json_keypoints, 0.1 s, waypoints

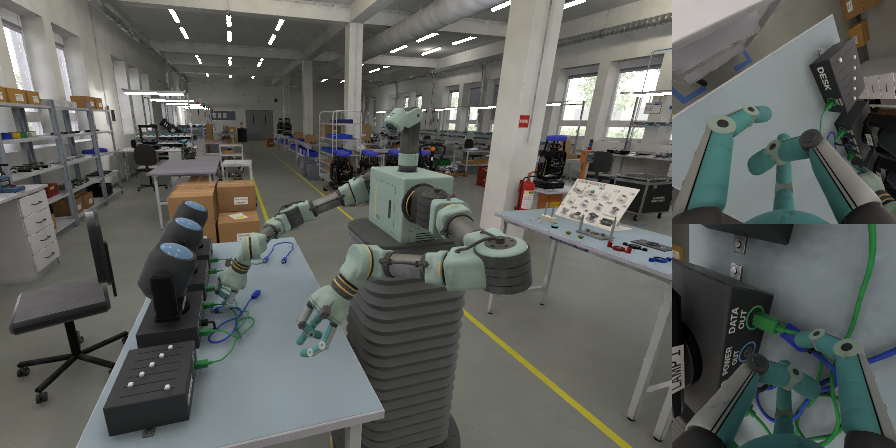R 667 -77 892, 49 -11 -87, -84 20 -50, 37, tips 0 29 102, 20 11 145, -25 14 146. L 473 383 1019, 65 0 -76, 76 0 65, 36, tips 0 -28 102, 22 -12 147, -21 -13 147. Base. Camera 588 1049 1505, -27 -92 -29, -96 28 1
{"right": {"points": [608.7, -63.4, 996.0, 691.2, -82.7, 906.3, 642.8, -71.0, 877.7], "thumb": [0.0, 28.6, 102.3], "index": [20.5, 11.0, 144.8], "middle": [-24.6, 14.1, 146.4]}, "left": {"points": [395.4, 383.1, 1110.5, 494.2, 383.1, 1036.8, 451.6, 383.2, 1000.9], "thumb": [0.0, -28.0, 102.3], "index": [21.6, -12.3, 147.0], "middle": [-21.3, -12.5, 146.7]}, "base": [0.0, 0.0, 0.000]}

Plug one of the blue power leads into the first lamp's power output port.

{"right": {"points": [607.3, -68.4, 984.7, 694.9, -88.4, 898.0, 636.9, -74.5, 863.6], "thumb": [0.0, 28.4, 101.5], "index": [37.5, 20.0, 149.8], "middle": [-24.7, 14.2, 146.4]}, "left": {"points": [396.6, 382.4, 1111.3, 495.7, 382.9, 1037.9, 452.3, 383.1, 1001.2], "thumb": [0.0, -28.1, 101.1], "index": [22.0, -13.5, 146.8], "middle": [-21.5, -13.3, 146.9]}, "base": [0.0, 0.5, 0.000]}
